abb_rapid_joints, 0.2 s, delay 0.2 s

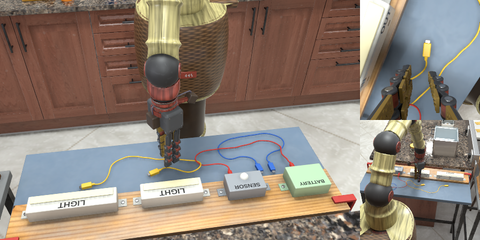R joints 13 29 39 82 1 31 48, 596 -122 70, -1 1 -100, -88 -47 0, 28. Torso joints 372. Base. Camera 1277 -180 777, -75 10 -65, 14 99 0
MoveAbsJ [12.6,28.8,38.7,82.0,1.4,30.6,48.1], vmax, fine, tool0;
g_MoveTo 27.6;
Set_torso [371.7];
Set_base [0.0,0.0,0.0];

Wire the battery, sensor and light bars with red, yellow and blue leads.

MoveAbsJ [15.0,29.6,38.6,81.3,0.1,30.3,53.2], vmax, fine, tool0;
